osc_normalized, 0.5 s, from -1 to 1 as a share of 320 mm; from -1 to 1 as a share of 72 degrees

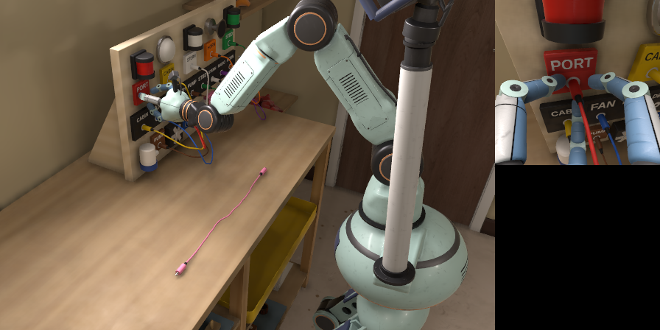R 668 41 264, 97 -22 -10, -23 -84 -49, 33, tips 0 -25 145, 20 12 145, -20 13 145. Base. Camera -104 1043 877, 34 -76 -56, -90 -44 4

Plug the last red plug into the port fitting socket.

[-0.050, 0.001, 0.001, 0.000, 0.000, 0.000, 0.46, 0.000, 0.001, 0.006, 0.003, 0.001, 0.003, -0.002, -0.001, 0.003, 0.000, 0.000, 0.000]
